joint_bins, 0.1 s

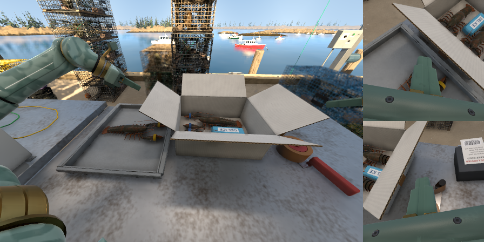R joints 114 30 -85 39 -73 73 -72, 798 -215 998, 48 66 -58, 81 -58 1, 0. L joints 139 92 -100 103 -94 75 -38, 555 455 1005, 66 -35 -67, -47 -88 0, 0. Torso joints 161. Base. Head 31 38. Camera 227 44 1204, 68 40 -61, 51 -86 0

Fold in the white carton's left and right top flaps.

127 128 128 129 128 127 128 0 127 128 128 128 128 127 128 1 128 128 128 128 128 128
